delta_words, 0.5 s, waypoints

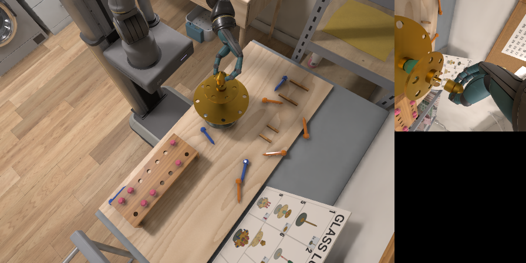R 25 546 396, -48 48 -73, 83 0 -55, 25, tips 13 21 104, 21 56 105, 5 60 105. Base. Camera 804, -8 92 38, 100 8 0

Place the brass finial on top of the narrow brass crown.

R right 2 down 4 away 5 close 15t500510497i499496499m500495499 B500500500
